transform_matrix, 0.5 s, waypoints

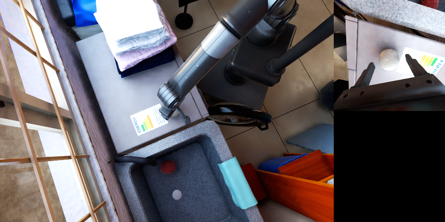R 314 548 898, -6 -1 -100, 27 96 -2, 88. Camera 271 725 1815, 7 -17 -98, -93 -37 0
matrix: -0.961 0.268 -0.064 0.314 0.269 0.963 -0.007 0.548 0.060 -0.024 -0.998 0.898; gripper: 0.088

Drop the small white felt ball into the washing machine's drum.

matrix: -0.961 0.269 -0.064 0.313 0.270 0.963 -0.005 0.547 0.060 -0.022 -0.998 0.866; gripper: 0.051
